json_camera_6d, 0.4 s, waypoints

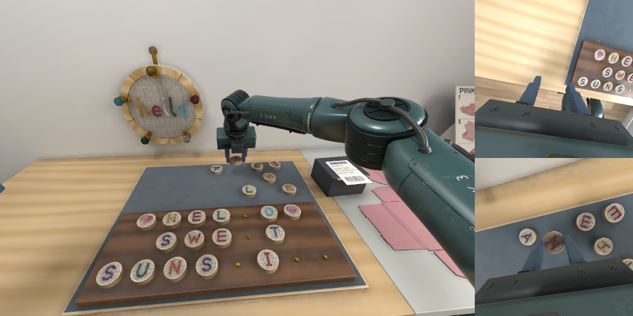R -5 1 635, -1 62 78, 100 -5 6, 40. L -383 45 272, -1 77 64, 100 -4 6, 50. Base. Camera 412, 0 -85 -53
{"right": {"position": [-0.005, 0.001, 0.635], "rotation": [-0.071, -0.782, 0.619, 0.997, -0.046, 0.056], "gripper": 0.040}, "left": {"position": [-0.383, 0.045, 0.272], "rotation": [-0.074, -0.639, 0.765, 0.997, -0.042, 0.061], "gripper": 0.050}, "base": [0.000, 0.000, 0.000]}

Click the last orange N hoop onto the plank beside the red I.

{"right": {"position": [0.051, 0.066, 0.505], "rotation": [-0.473, -0.711, 0.520, 0.866, -0.269, 0.421], "gripper": 0.030}, "left": {"position": [-0.383, 0.045, 0.272], "rotation": [-0.074, -0.640, 0.765, 0.997, -0.042, 0.061], "gripper": 0.049}, "base": [0.000, 0.000, 0.000]}
